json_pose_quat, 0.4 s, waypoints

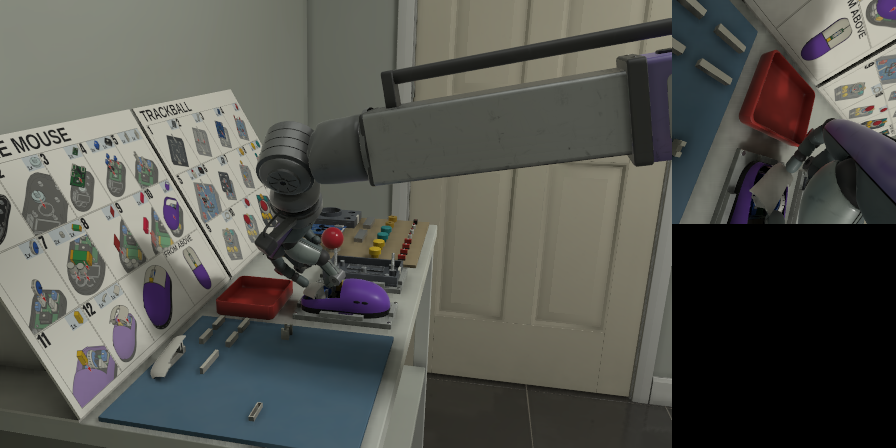R 760 36 37, -38 -44 -81, 92 -29 -28, 20, tips 15 19 109, 16 76 111, 7 32 74, -8 29 68, -16 30 59. Base. Camera 338 726 371, 48 -83 -29, -87 -50 1
{"arm": {"position": [0.760, 0.036, 0.037], "rotation": [0.056, 0.744, 0.594, -0.303], "gripper": 0.020, "thumb": [0.015, 0.019, 0.109], "index": [0.016, 0.076, 0.111], "middle": [0.007, 0.032, 0.074], "ring": [-0.008, 0.029, 0.068], "little": [-0.016, 0.030, 0.059]}, "base": [0.000, 0.000, 0.000]}

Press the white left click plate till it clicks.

{"arm": {"position": [0.759, 0.036, 0.039], "gripper": 0.024, "thumb": [0.016, 0.018, 0.107], "index": [0.016, 0.077, 0.108], "middle": [0.007, 0.036, 0.085], "ring": [-0.009, 0.031, 0.076], "little": [-0.018, 0.032, 0.070]}}
